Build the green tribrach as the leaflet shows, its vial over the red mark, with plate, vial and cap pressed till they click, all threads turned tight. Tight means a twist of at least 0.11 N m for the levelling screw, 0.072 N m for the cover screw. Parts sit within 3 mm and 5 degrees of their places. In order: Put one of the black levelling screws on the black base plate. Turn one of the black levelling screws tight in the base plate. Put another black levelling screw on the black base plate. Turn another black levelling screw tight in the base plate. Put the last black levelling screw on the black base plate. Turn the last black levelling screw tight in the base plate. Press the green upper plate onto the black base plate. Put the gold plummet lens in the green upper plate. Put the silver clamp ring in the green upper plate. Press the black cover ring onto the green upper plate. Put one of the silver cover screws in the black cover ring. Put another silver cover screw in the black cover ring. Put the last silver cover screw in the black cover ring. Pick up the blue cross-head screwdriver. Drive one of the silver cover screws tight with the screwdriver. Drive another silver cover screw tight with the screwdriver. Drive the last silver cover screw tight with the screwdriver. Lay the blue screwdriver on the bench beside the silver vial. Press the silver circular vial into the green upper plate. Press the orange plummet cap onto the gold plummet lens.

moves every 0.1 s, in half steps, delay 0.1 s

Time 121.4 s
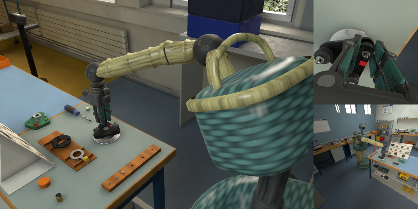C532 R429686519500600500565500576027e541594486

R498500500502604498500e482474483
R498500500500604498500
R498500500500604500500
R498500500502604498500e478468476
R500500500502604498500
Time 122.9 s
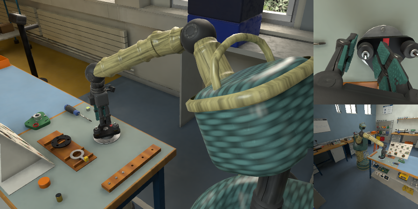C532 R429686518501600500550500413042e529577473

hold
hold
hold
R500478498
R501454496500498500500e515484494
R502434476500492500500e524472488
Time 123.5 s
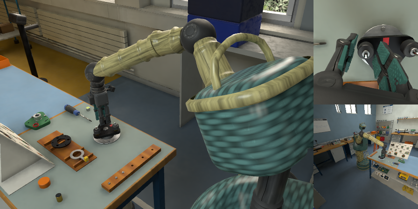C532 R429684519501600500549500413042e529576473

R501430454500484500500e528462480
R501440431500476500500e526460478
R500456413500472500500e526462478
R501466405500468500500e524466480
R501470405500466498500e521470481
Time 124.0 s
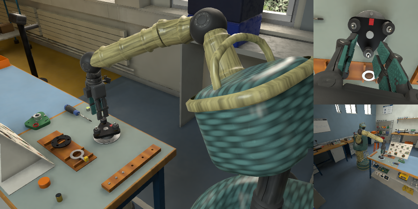C532 R429668504500600500564500423042e537566468

R501470405498464498500e519474483
R501470405498462500500e519478483
R501468405498460500500e519480485
R503468405498460500500e514482486
R501470405498462500500e512482486
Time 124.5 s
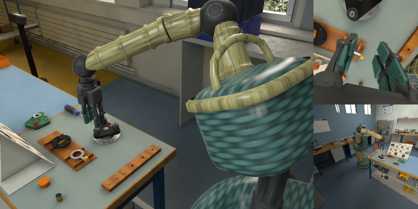C532 R430660478500600501587500450042e542559463

R502470403498464500500e508482485
R502470403498468498500e505482483
R501470407500470498500e503482482
R500472415500476500500e501484482
R502476425498482500500
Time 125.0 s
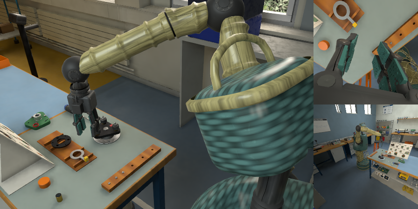C532 R431651452500600501598500481042e545553457

R500484447498490500500
R499490469498496500500
R500496486
hold
R500500500
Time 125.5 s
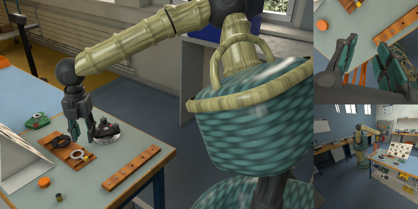C532 R431647439500600501599500490042e544550454

hold
hold
B500500497
B500500490
B500500483
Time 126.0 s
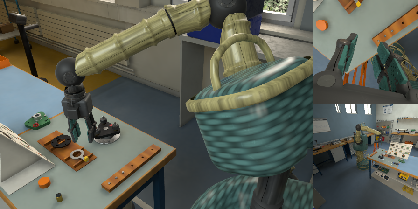C532 R432647440500600500599500489042e546550454

B500500477
B500500471
R502500500 B500500464
B500500458
R502498500 B500500452
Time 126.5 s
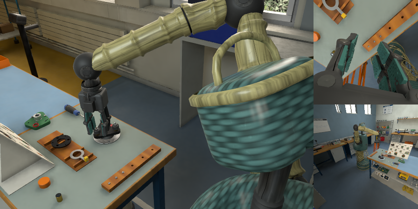C532 R444648450500600500598500480042e559550453

B500500447
B500500442
B500500437
R502500500 B500500433
B500500429
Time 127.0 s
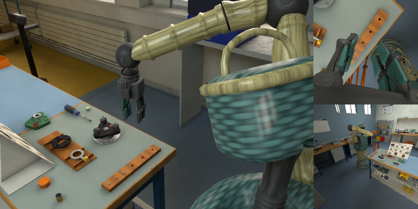C532 R479647471500600500590500457042e595550446

B500500425
B500500423
B500500421
B500500419
B500500418
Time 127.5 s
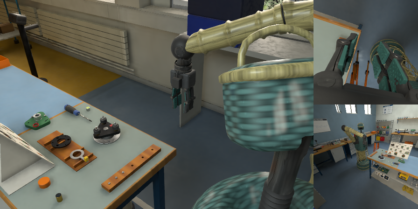C532 R528648484500600500574500433042e631550426

B500500417
B500500417
B500500417
B500500418
B500500420
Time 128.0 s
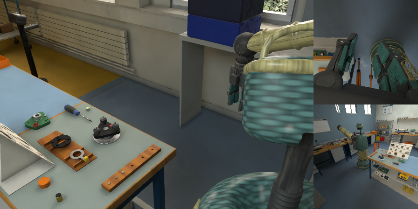C532 R583648482500600500549500413042e662550394

B500500423
B500500425
B500500428
B500500432
B500500436
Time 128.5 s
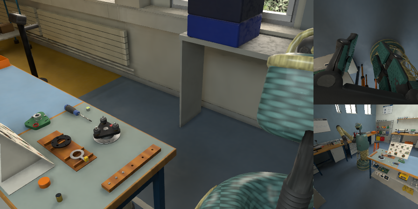C532 R625647467500600500524500403042e677550365

B500500440
B500500445
B500500451
B500500457
R498500502 B500500463
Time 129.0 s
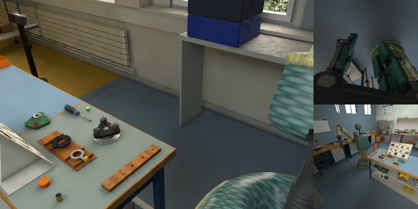C532 R657647446500600500502500400042e685550335

B500500469
R498500502 B500500475
R498498502 B500500482
B500500488
R497500504
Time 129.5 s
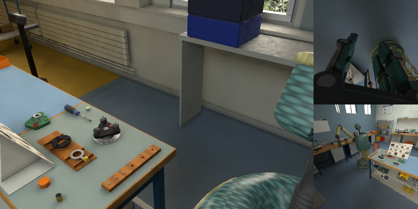C532 R670647433500600500491500400042e686550320

B503500500
R498500502 B507500504
B513500506
B519500508
B524501510
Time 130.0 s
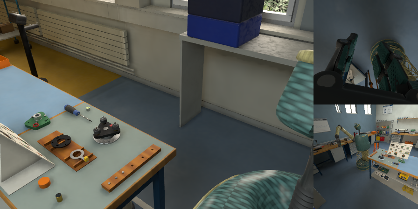C532 R672647436500600500491500400042e688550323

B529501513
B534501513
B539501515
B544501517
B549501519
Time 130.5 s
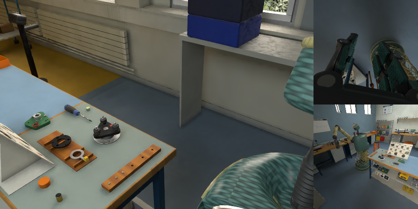C532 R675647459500600500497500400042e699550351

B553501521
B557501523
B560502525
B563502527
B566502526
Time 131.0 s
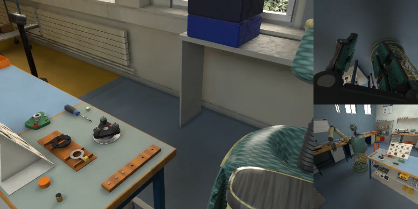C532 R679647492500600500505500400042e710550382

B568502527
B570502528
R498500502 B571502529
B572502530
B572502530
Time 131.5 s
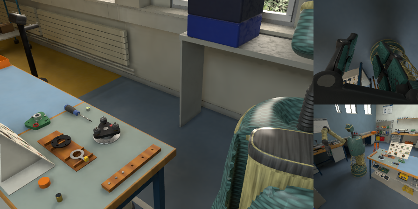C532 R678647543500600500517500401042e724550443

B572502530
B572502529
B572502529
B570502529
B568502528
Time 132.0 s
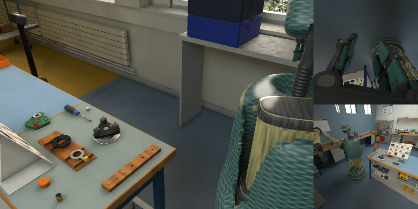C532 R672647590500600500528500404042e729550496

B566502527
B564502526
B561502525
B558502523
B554502521
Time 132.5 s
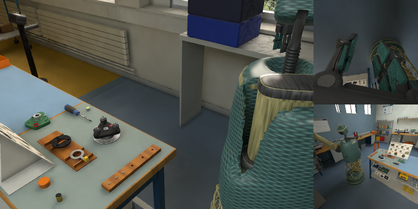C532 R663647628500600500538500407042e729550534

B549501519
B545501517
R500498498 B541501517
R500500500 B536501514
B531501511
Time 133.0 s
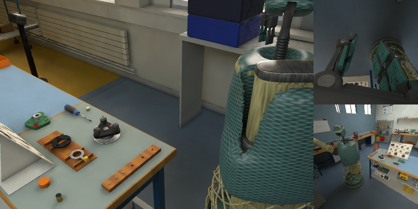C532 R652647661500600500545500411042e725550576

B526501508
B520500506
B514500504
B509500504
hold
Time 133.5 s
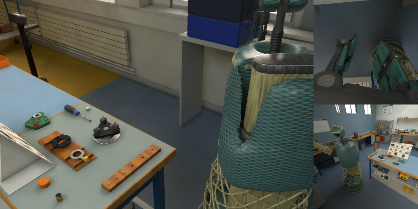C532 R648648673500600500548500412042e724550588

B501500502
B501500503
B502500503
B503500503
B504500502
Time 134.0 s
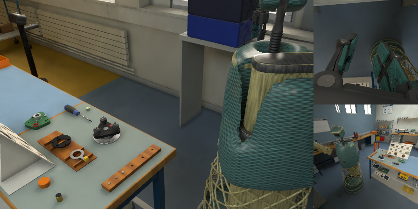C532 R647647675500600500548500412042e723550589

B505500502
B506500503
B507500503
B508500503
B509500503
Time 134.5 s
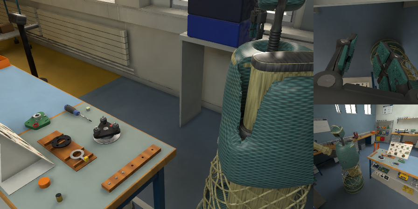C532 R645647679500600500549500413042e722550595

B509500503
B509500503
B510500504
B510500504
B510500504
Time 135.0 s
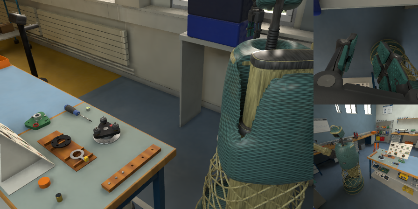C532 R643647683500600500550500414042e721550600

B511500504
B511500504
B510500504
B510500505
B510500505
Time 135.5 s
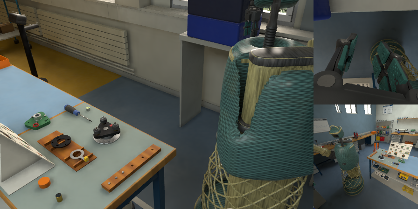C532 R640647690500600500552500415042e719550610

B510500504
B509500504
B508500503
B508500503
B507500503
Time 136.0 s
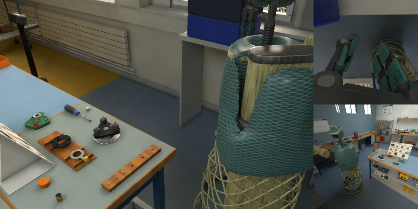C532 R637647696500600500553500415042e718550616

B506500503
B506500503
B505500502
B503500501
B502500501
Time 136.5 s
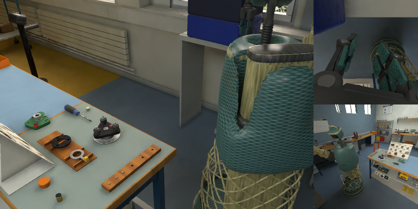C532 R635648699500600500554500416042e717550619

hold
hold
B501500501
B502500501
B503500501
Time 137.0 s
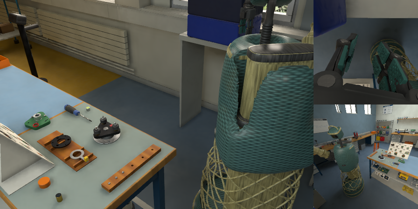C532 R635647700500600500554500416042e717550620

B503500502
B504500502
B504500502
B505500502
B505500502
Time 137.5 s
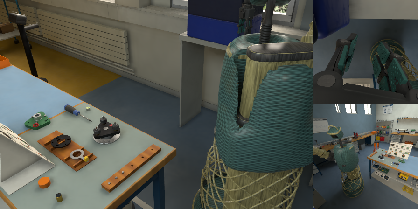C532 R634647702500600500555500416042e716550623

B504500501
B504500501
B504500502
B503500502
B502500501
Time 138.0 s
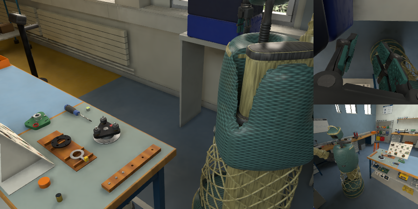C532 R633647705500600500555500417042e716550626

hold
hold
hold
hold
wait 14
B500500504
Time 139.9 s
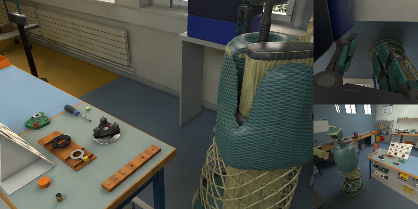C532 R632647705500600500555500417042e716550626

B500500513
B500500526
R493500503500500498500 B500500498
B500500482
R486500502494494487500 B501500487
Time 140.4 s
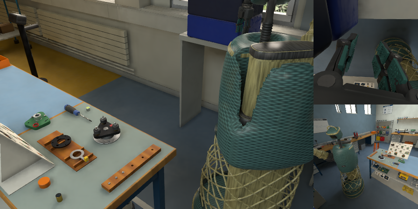C532 R633647705496600502553504416042e718550625

hold
hold
hold
hold
hold
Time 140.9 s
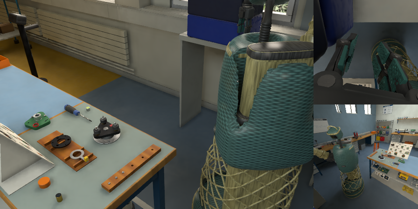C532 R633648705499600500554501416042e717550626

hold
hold
hold
hold
hold
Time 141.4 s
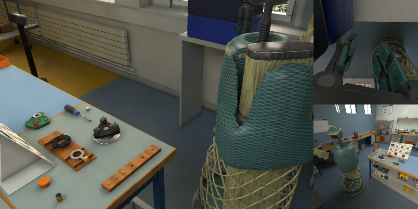C532 R633648705499600500554501416042e717550626

hold
hold
hold
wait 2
B495500498
B485500493
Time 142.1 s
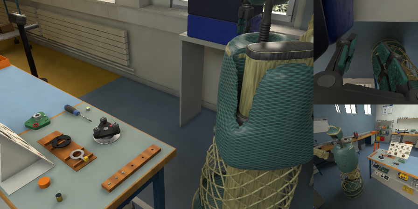C532 R634648704499600500554500416042e717550625

B472500488
B460501483
B450501479
R501498496 B444501478
B440501476
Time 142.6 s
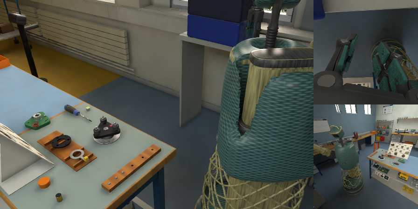C532 R645648682499600500549501413042e722550602

R500498500 B440501475
B444501476
B452501479
B462501484
R497502504 B474500490
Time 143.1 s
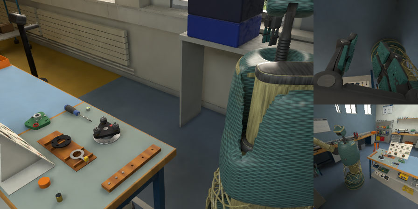C532 R658647649499600501541501409042e729550561

B487500496
B498500502
B506500511
B511500521
R496502501 B516500530
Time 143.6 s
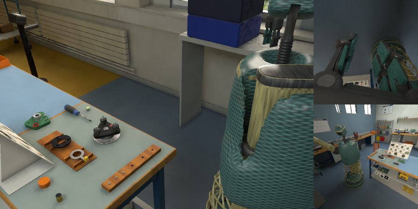C532 R654647648499600501543501410042e727550559

B520501539
R497502504 B524501548
B528501555
R496498499 B531502562
R496500499 B534502568
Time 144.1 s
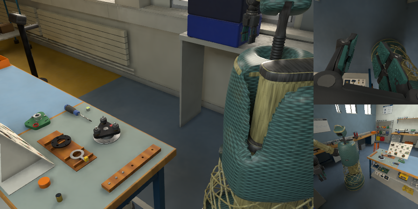C532 R625648665499600500558501418042e714550585

R496500501 B536502571
B538503575
B539503579
R496500499 B539503578
B539503577
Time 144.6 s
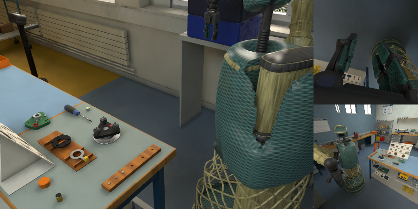C532 R564648683499600500581500441042e670550639

B538503577
B537503574
B535503570
B532502565
B530502558
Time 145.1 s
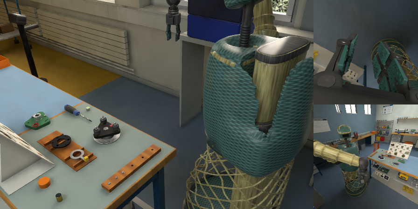C532 R514648683499600500593500463042e632550665

R502498498 B526502553
B522501545
B518501535
R504496499 B514501527
R504498501 B509501518
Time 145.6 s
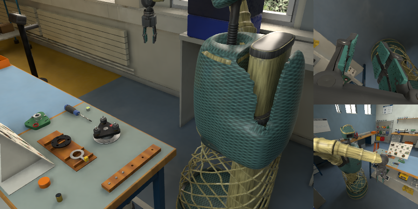C532 R479648676499600500598500481042e594550681

B504501509
R504498499 B500501507
R504498499 B498501513
B497501522
R496502497 B496501531
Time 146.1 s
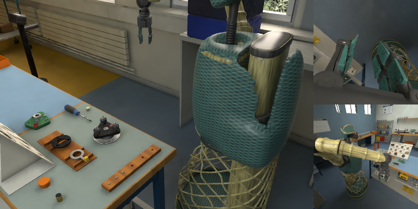C532 R474647672499600500599501485042e590550681

R496500497 B495501540
B494500548
R498500498 B493500555
R498500498 B492500561
B492500567
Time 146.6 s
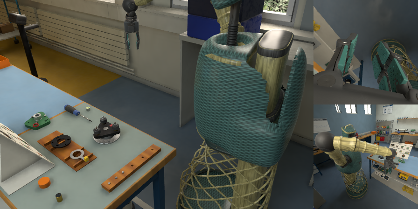C532 R455648649499600499600501502042e569550679

B491500573
R498500498 B491500577
B491500580
B490500581
B490500582
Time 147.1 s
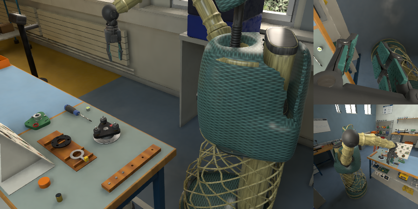C532 R435648606500600499595501530042e537550667

B490500582
B490500581
B490500578
B491500574
B491500569
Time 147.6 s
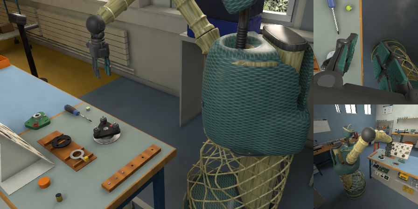C532 R427647553500600499581501559042e502549640

B492500563
B493500557
B494501548
B495501539
R502500502 B496501530
